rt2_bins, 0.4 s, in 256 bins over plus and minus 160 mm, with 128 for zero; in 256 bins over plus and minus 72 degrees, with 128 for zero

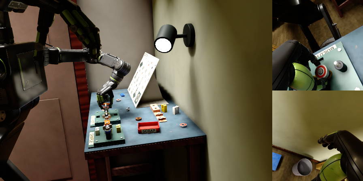R 442 -488 416, -1 0 -100, 100 0 -1, 96, tips 15 -12 123, 21 106 124, 4 106 125, -13 107 122, -28 104 102. L 350 217 66, 0 0 -100, 95 32 0, 16, tips 15 -25 125, 15 -68 126, 6 -44 68, -10 -41 60, -22 -41 54. Base. Camera 613 -960 459, -8 96 -26, 99 6 -8

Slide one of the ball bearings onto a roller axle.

0 128 128 128 128 128 128 0 128 128 128 128 128 128 128 128 128 128 128 128 128 128 128 128 128 120 128 128 128 252 128 128 128 128 128 128 128 128 128 128 128 128 128 128 128 128 128 128
